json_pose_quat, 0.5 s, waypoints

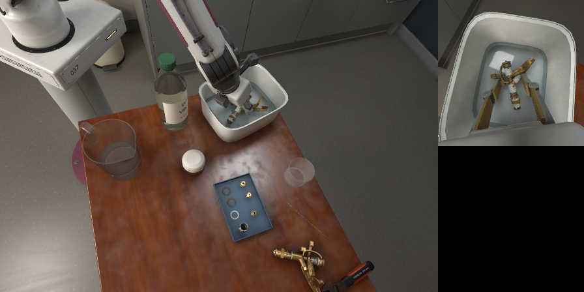R 619 111 789, 18 40 -90, 97 -20 11, 53. Camera 715 -379 1440, -13 45 -89, 90 43 8
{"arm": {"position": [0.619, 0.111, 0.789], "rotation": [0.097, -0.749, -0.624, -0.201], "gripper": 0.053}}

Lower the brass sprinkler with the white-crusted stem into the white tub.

{"arm": {"position": [0.619, 0.111, 0.790], "gripper": 0.073}}
